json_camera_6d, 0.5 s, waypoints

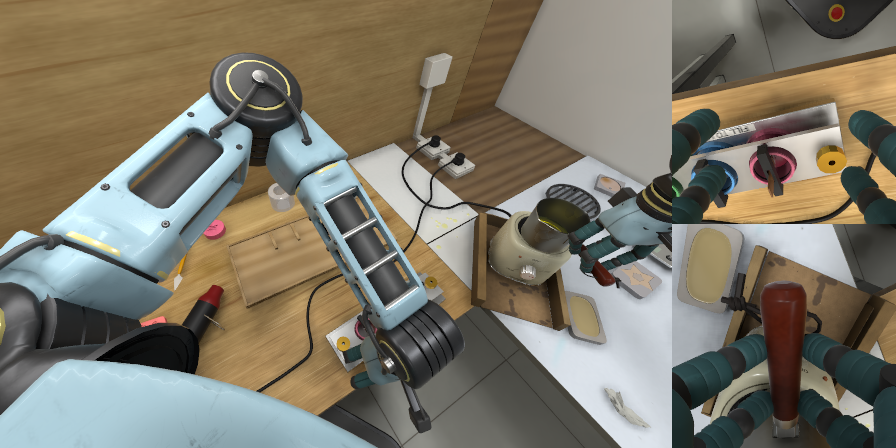R 458 60 500, -1 62 79, -100 5 -4, 15, tips 19 -15 130, 19 17 131, -19 14 131, -19 -13 130. L 76 235 480, -5 51 86, -95 23 -19, 70, tips 19 43 131, 19 -43 131, -19 -43 131, -19 43 131. Base. Head 26 51. Camera 628, 0 -62 -78
{"right": {"position": [0.458, 0.060, 0.500], "rotation": [0.064, 0.786, -0.615, -0.998, 0.046, -0.045], "gripper": 0.015, "thumb": [0.019, -0.015, 0.130], "index": [0.019, 0.017, 0.131], "middle": [-0.019, 0.014, 0.131], "ring": [-0.019, -0.013, 0.130]}, "left": {"position": [0.076, 0.235, 0.480], "rotation": [0.294, 0.828, -0.477, -0.955, 0.230, -0.189], "gripper": 0.070, "thumb": [0.019, 0.043, 0.131], "index": [0.019, -0.043, 0.131], "middle": [-0.019, -0.043, 0.131], "ring": [-0.019, 0.043, 0.131]}, "base": [0.000, 0.000, 0.000], "head": [0.450, 0.899]}

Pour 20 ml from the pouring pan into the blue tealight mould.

{"right": {"position": [0.458, 0.050, 0.488], "rotation": [0.064, 0.782, -0.620, -0.998, 0.049, -0.042], "gripper": 0.000, "thumb": [0.019, 0.003, 0.122], "index": [0.019, -0.013, 0.115], "middle": [-0.019, -0.015, 0.115], "ring": [-0.019, 0.013, 0.116]}, "left": {"position": [0.076, 0.235, 0.480], "rotation": [0.294, 0.828, -0.477, -0.955, 0.230, -0.189], "gripper": 0.070, "thumb": [0.019, 0.043, 0.131], "index": [0.019, -0.043, 0.131], "middle": [-0.019, -0.043, 0.131], "ring": [-0.019, 0.043, 0.131]}, "base": [0.000, 0.000, 0.000], "head": [0.450, 0.898]}
